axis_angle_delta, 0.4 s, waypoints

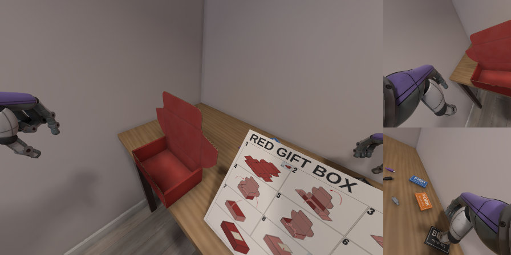R 547 -516 129, 4 0 -100, 100 -3 4, 47, tips 15 16 124, 21 78 125, 4 78 125, -13 79 122. L 383 337 284, 14 2 -99, -97 -18 -14, 30, tips 15 -16 125, 15 -78 126, 6 -43 74, -10 -40 66. Base. Head 6 34. Camera 186 9 471, 82 8 -56, 10 -100 0

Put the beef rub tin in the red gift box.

right position: 0.1 -0.6 -1.2; rotation: 0.06 0.36 0.93 0.9; gripper: 5.1; thumb: 0.0 -0.4 0.0; index: 0.0 0.4 0.0; middle: 0.0 0.4 0.0; ring: 0.0 0.3 0.0
left position: 0.0 0.0 0.0; gripper: 3.0; thumb: 0.0 0.1 0.0; index: 0.0 0.0 0.0; middle: 0.0 0.0 0.0; ring: 0.0 0.0 -0.1
base: 0.0 0.0 0.0
